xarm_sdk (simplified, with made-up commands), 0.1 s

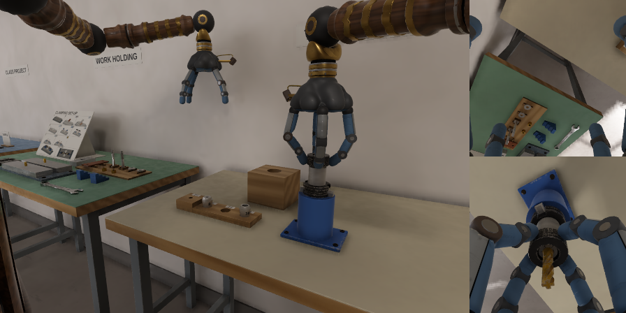R 538 -214 197, -1 0 -100, 52 -85 0, 43, tips 0 -30 179, 31 0 178, -1 32 178, -31 0 179. L 671 344 329, 0 0 -100, 0 -100 0, 195, tips 0 110 179, 110 0 179, 0 -110 179, -110 0 179. Camera -46 -514 336, 70 68 -21, 70 -72 -1
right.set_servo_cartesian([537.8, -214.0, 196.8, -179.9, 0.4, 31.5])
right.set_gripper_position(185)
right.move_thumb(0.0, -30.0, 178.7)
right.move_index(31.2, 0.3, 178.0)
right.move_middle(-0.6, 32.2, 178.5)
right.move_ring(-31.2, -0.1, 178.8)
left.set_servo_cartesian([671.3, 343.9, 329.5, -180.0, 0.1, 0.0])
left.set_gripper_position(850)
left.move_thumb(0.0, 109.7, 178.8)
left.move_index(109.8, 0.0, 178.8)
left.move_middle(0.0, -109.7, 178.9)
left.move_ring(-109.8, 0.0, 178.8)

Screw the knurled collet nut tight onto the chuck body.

right.set_servo_cartesian([538.0, -213.7, 197.2, -180.1, 0.0, 8.5])
right.set_gripper_position(120)
right.move_thumb(0.0, -16.0, 172.7)
right.move_index(13.2, 1.2, 170.0)
right.move_middle(-1.6, 13.2, 170.5)
right.move_ring(-12.2, -1.0, 169.8)
left.set_servo_cartesian([671.2, 344.0, 329.0, -180.0, 0.1, 0.0])
